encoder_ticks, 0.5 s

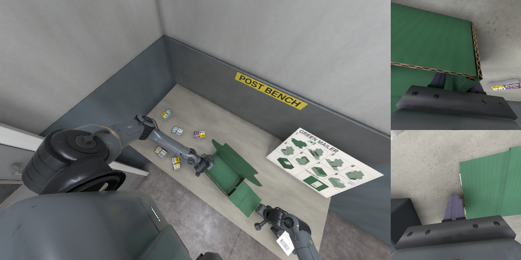R joints 43 42 -88 72 -49 -22 107, 403 -312 12, 0 0 -100, -5 100 0, 0. L joints 26 31 -86 88 -1 -59 90, 394 112 29, 46 2 -89, -5 100 0, 41. Torso joints 632. Base. Camera 199 45 942, 26 30 -92, 76 -65 0
2536,2530,1052,2866,1490,1802,3271,0,2345,2401,1072,3055,2032,1380,3074,41,632,0,0,2048

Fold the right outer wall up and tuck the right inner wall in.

2531,2519,1057,2880,1482,1782,3294,0,2351,2398,1034,3040,2079,1389,3065,41,631,0,0,2048
